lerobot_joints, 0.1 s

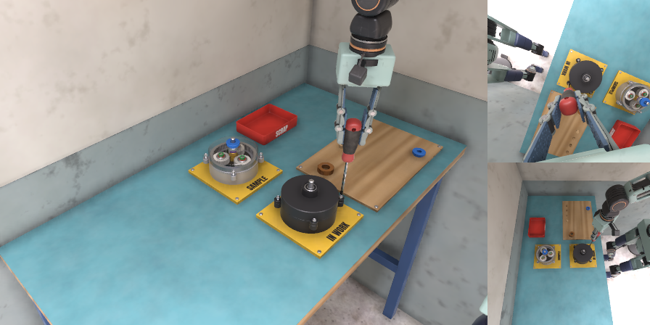R joints -8 11 -4 112 1 57 -123, 442 37 1099, 1 0 -100, 79 61 1, 31. Torso joints 417. Base. Camera 83 720 1583, 56 -57 -60, -72 -70 -1
{"j1.pos": -8.5, "j2.pos": 10.5, "j3.pos": -3.7, "j4.pos": 112.2, "j5.pos": 0.9, "j6.pos": 56.9, "j7.pos": -123.3, "grip.pos": 22, "t1.pos": 416.8, "forward.pos": 0.0, "left.pos": 0.0, "turn_left.pos": 0.0}

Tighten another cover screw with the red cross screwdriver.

{"j1.pos": -7.3, "j2.pos": 10.4, "j3.pos": -2.4, "j4.pos": 112.4, "j5.pos": 0.7, "j6.pos": 56.9, "j7.pos": -134.2, "grip.pos": 0, "t1.pos": 416.8, "forward.pos": 0.0, "left.pos": 0.0, "turn_left.pos": 0.0}
